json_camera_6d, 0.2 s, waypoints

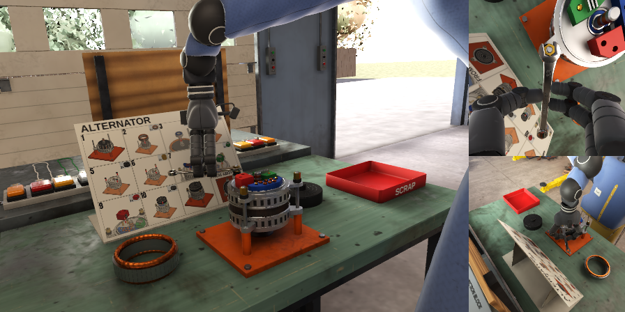R -65 44 819, 5 98 20, 1 20 -98, 8, tips 0 -17 158, 15 14 159, -15 13 159. Base. Camera 1207, -6 -96 -26
{"arm": {"position": [-0.065, 0.044, 0.819], "rotation": [0.998, -0.055, 0.001, 0.012, 0.203, -0.979], "gripper": 0.008, "thumb": [0.000, -0.017, 0.158], "index": [0.015, 0.014, 0.159], "middle": [-0.015, 0.013, 0.159]}, "base": [0.000, 0.000, 0.000]}

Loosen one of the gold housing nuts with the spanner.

{"arm": {"position": [-0.062, 0.048, 0.800], "rotation": [0.963, -0.117, 0.243, 0.261, 0.180, -0.948], "gripper": 0.000, "thumb": [0.000, -0.006, 0.153], "index": [0.015, 0.005, 0.154], "middle": [-0.015, 0.004, 0.153]}, "base": [0.000, 0.000, 0.000]}
